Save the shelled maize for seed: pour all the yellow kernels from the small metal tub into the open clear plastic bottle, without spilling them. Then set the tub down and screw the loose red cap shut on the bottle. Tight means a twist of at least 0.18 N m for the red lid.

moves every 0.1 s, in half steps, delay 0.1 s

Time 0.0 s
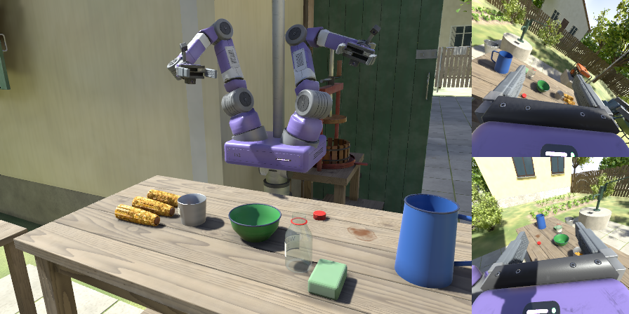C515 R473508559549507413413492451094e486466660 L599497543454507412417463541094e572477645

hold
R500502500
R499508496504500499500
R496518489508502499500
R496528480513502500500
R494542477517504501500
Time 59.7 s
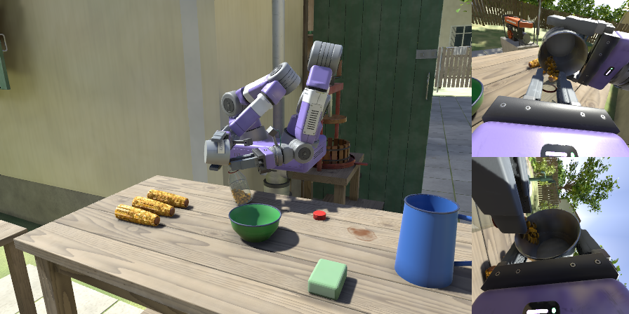C515 R484566504485497401512401501081e546517576 L495577510402511482482500598029e572499530

hold
R500500500500500500500
hold
hold
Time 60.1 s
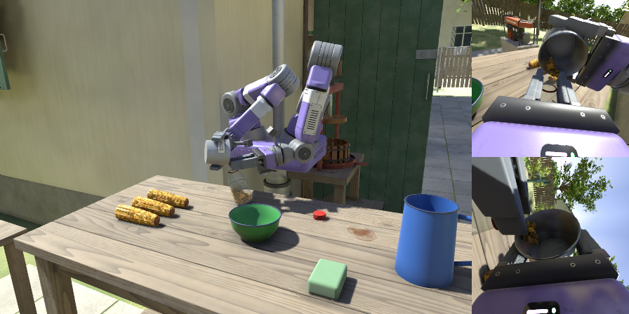C515 R484566504485496401512401502081e546518576 L495576510402511482482500598029e572499530

hold
hold
hold
Le511504496
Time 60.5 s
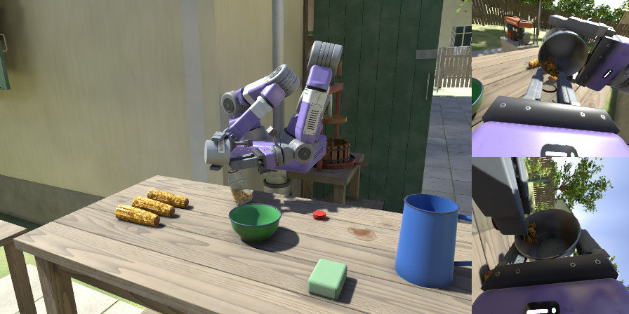C515 R484566504485496401512401502081e546518576 L495576510402511482482500598029e572499530

Le531510492
Le545514489
Le547516491
Le547520491
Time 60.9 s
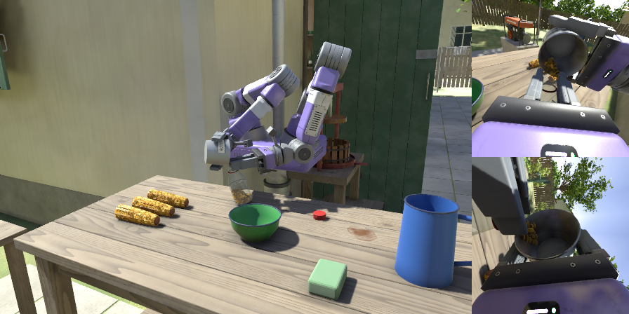C515 R484566504485496401512401502081e546518576 L495576510402511482482500598029e580501528

Le546520491
R501502496509502501500
R500506494523502505500
R503508491538504506500e513454532 L499500503501500502500
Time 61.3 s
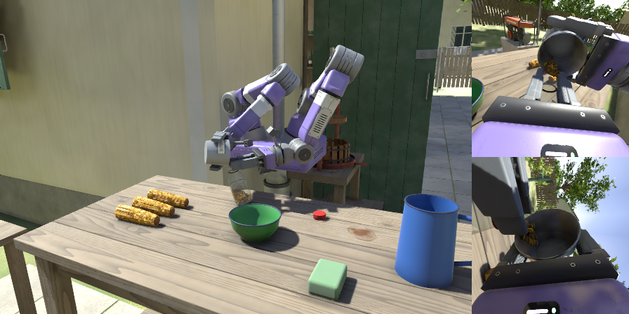C515 R484567503484504401514401494081e547515577 L495576510402511482482500598029e586504527

R504510488549506509500e514440542
R504512488554508511500
R503512489554508511500
R499512492554506511500
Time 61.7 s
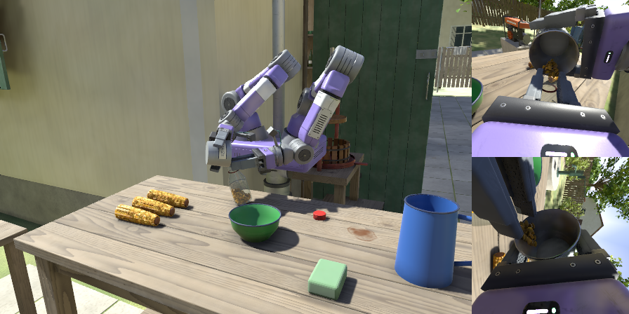C515 R485569500478539411520412457081e547501586 L495577510402510482482500598029e586504527

R496512493554506511500
R496514499556508511500 L500500500499500503500
R496512506556508511500
R493504511552508512500
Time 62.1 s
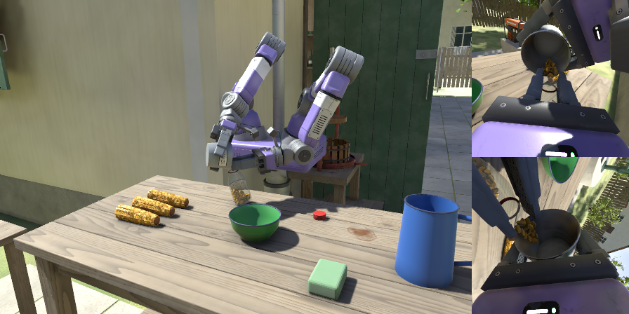C515 R484573500469569435523439424081e528484590 L495577510402509482482500598029e586505527

R491498511550508511500
R494498513552508510500
R497502516554508511500
R499506517554508511500
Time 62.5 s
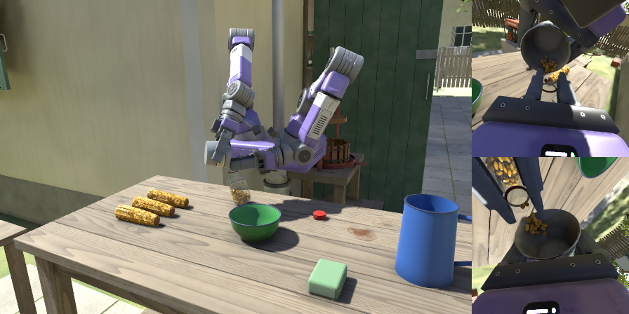C515 R483572502459585467521474406081e507483585 L495577510402509482481500598029e586505527

R499504517554508511500
R499502515556508511500
R499500515554508510500 L500500500501500502500
R498498513547508509500
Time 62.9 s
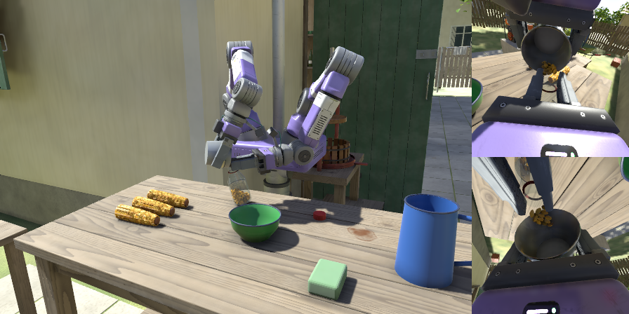C515 R483573505453588502517511402081e506493576 L495577510402509482481500598029e586505527

R499496511537506509500
R500498506514502504500 L500498500498500501500
R499498504487498498500
R499498504465496495500
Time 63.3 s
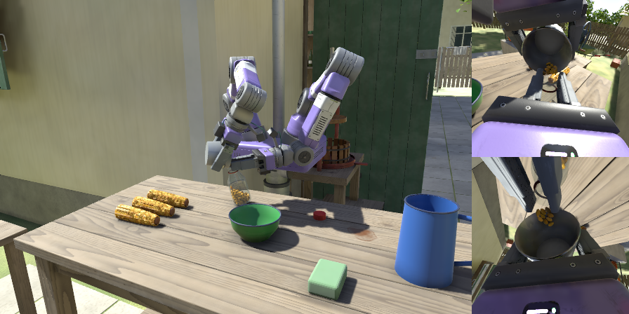C515 R482573507449584519514530406081e508506568 L495577510402508482482500598029e586505526

R504498505451494493500 L500500500501500502500
R503500503446492490500
R499498503446490490500
R497498503446490490500 L500498500
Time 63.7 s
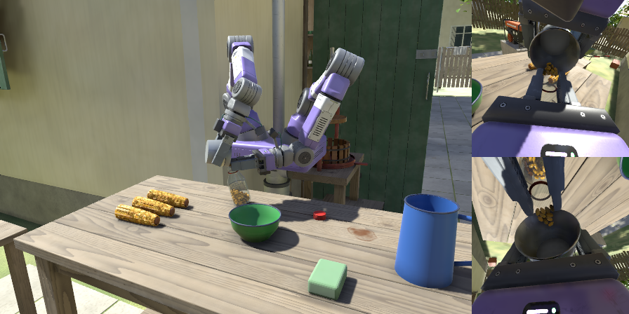C515 R482573508455587480520488403081e507484584 L495577510402507482482500598029e586506526

R499498503446490490500
R504498499451492491500
R506498494457492491500
R506502494461494490500
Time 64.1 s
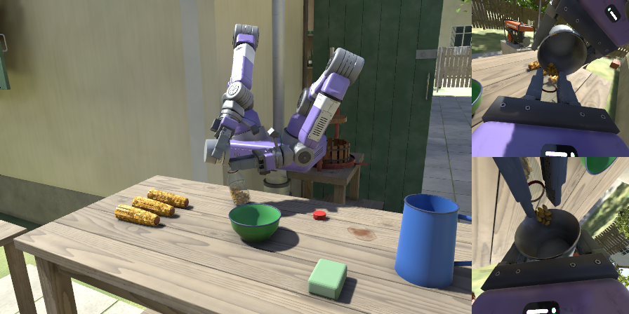C515 R482572507463576447524453415081e518478593 L495577510402507482482500598029e586506526

R506498494457494491500e661572495 L500500500499500503500
R505488490451492491500e654600487
R504482486447492492500
R502484487444492491500
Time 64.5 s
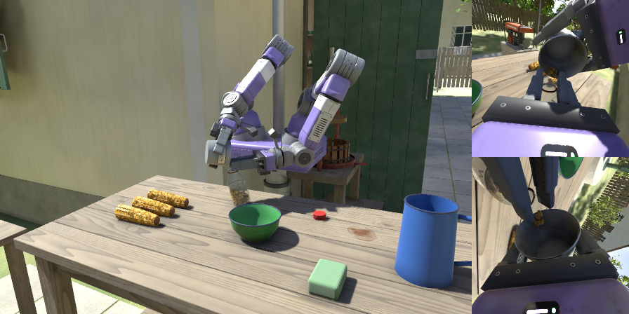C515 R483571506471556422523425438081e548496591 L495577510402506482482500598029e586507526

R501486489444490491500
R503486491444490491500e525590462
R504486492444490491500e512588460
R503486497446490490500e497580461 L500500500501500502500
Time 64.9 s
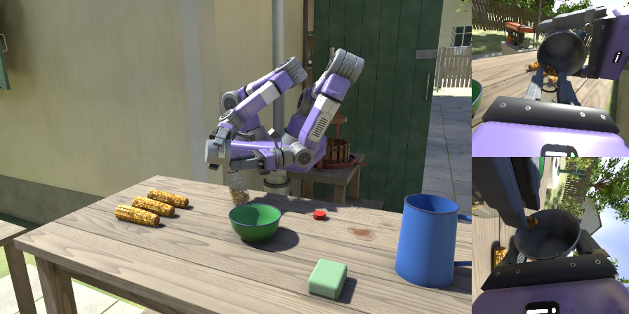C515 R484568504480521404521405475081e555516583 L495577510402506482482500598029e586506526

R502486499453492492500
R502490499463494496500
R502494499478496497500
R500498500
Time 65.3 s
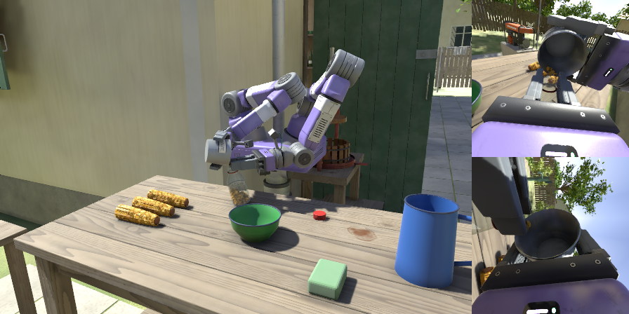C515 R484566504485495401518402503081e552526578 L495577510402505482482500598029e586507526

hold
hold
hold
hold
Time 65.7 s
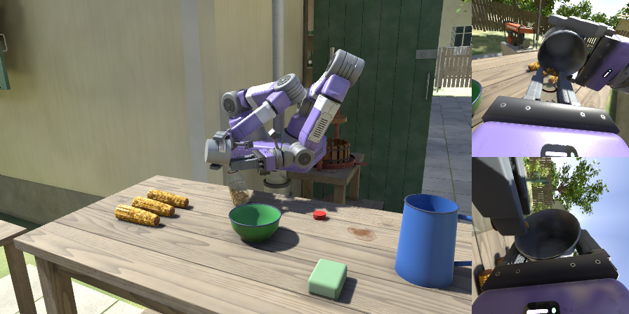C515 R484565504486494401517402503081e552526577 L495577510402505482482500598029e586507526

hold
hold
hold
hold
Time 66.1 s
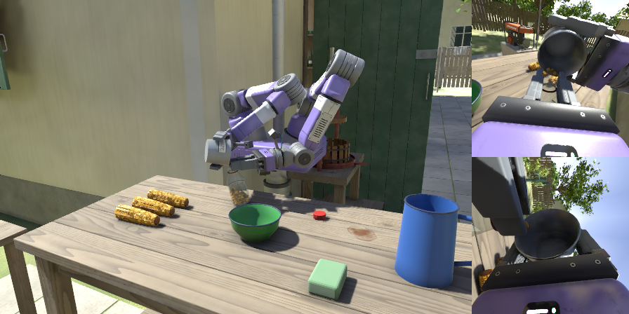C515 R484565504485494401517402503081e552526577 L495577510402505482482500598029e586507526

hold
hold
hold
R501504496511502503500
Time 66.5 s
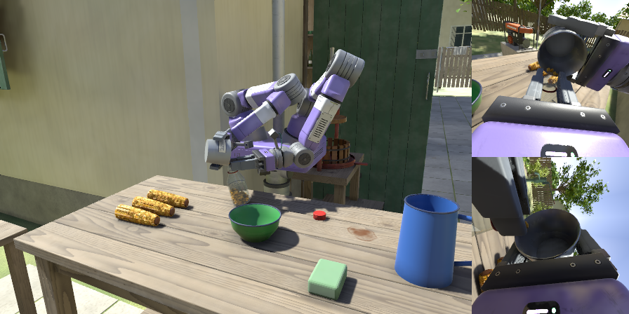C515 R484565504485494401517402503081e552526577 L495577510402505482482500598029e586507526

R501508491527506506500
R503508491540508508500e515450531
R503512491549508509500e512438536 L501500502499500503500
R503512489552510512500
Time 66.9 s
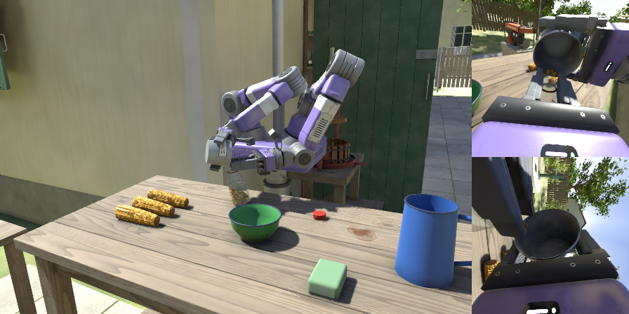C515 R485568502480521404522406475081e555516583 L495577510402504482482500598029e586507525

R498512488554510511500 L500500500
R497510492554510511500
R495512497554510511500
R495512504554510510500
